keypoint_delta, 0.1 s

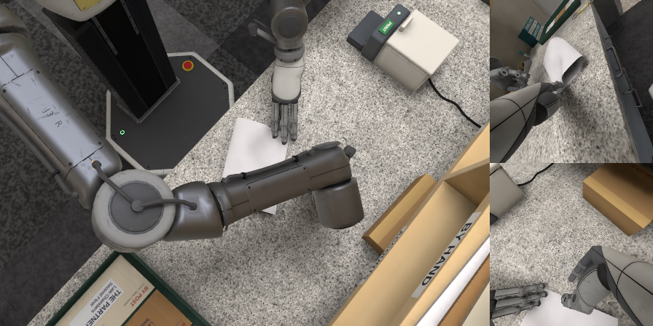R 133 888 200, -52 64 57, 69 71 -16, 15, tips 15 29 134, 17 72 136, 7 47 80, -11 44 71. L 104 950 392, 26 96 9, 17 -14 98, 40, tips 30 -105 101, 29 -155 105, 5 -166 109, -19 -156 106. Camera 953, -1 97 23, 100 1 0

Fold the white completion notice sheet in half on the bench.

R482459481512516498532520493t499493500i500507500m500500500r500500500 L500501500499499496501499505t501499500i500501500m500501502r500500500
